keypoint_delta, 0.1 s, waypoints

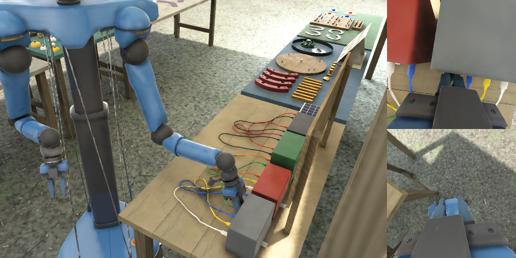R -493 961 920, 10 91 -39, -97 0 -25, 30. L 223 1021 920, 33 92 -19, -50 0 -87, 12. Base. Camera 1079, 2 57 82, 100 -4 0

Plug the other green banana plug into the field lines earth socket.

R499500500500500501500500500 L498499501508499509496499488 B499499500
